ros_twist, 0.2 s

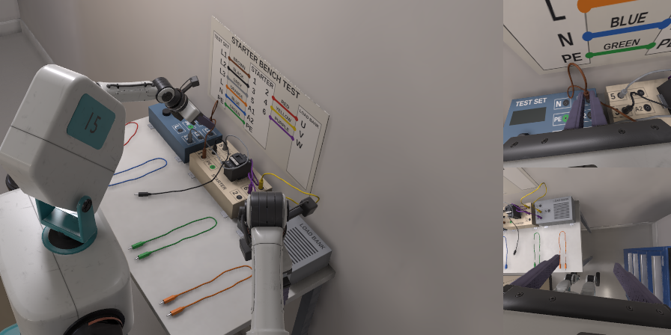R 384 -216 404, 22 17 -96, -13 -97 -20, 128. L 673 547 120, 66 5 -75, 7 -100 0, 13. Base. Camera -58 -731 1309, 43 59 -68, 85 -51 10

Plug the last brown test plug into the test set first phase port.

right_twist: {linear: {x: 0.000, y: 0.000, z: 0.000}, angular: {x: 0.00, y: 0.00, z: 0.00}}
right_gripper: {position: 0.128}
left_twist: {linear: {x: -0.001, y: -0.001, z: -0.035}, angular: {x: 0.00, y: -0.01, z: 0.00}}
left_gripper: {position: 0.000}
cmd_vel: {linear: {x: 0.000, y: 0.000}, angular: {z: 0.00}}
